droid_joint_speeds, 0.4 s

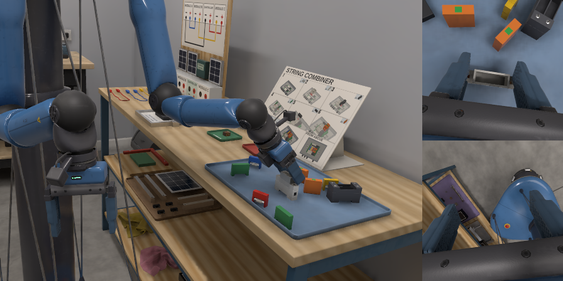R joints 11 -13 127 0 -107 -138, 359 -269 54, 11 -2 -99, -79 -61 -8, 94. L joints -13 14 89 -38 -88 -113, 586 234 64, 35 54 -76, 84 -54 0, 58. Torso joints 762. Base. Camera 888 -737 472, -47 82 -32, 85 52 8

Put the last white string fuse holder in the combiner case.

[0.00, 0.00, 0.00, 0.00, 0.00, 0.00, 0.00, 0.00, 0.00, 0.00, 0.01, 0.00, -0.01, 0.65, 0.000, 0.000, 0.000, 0.000]
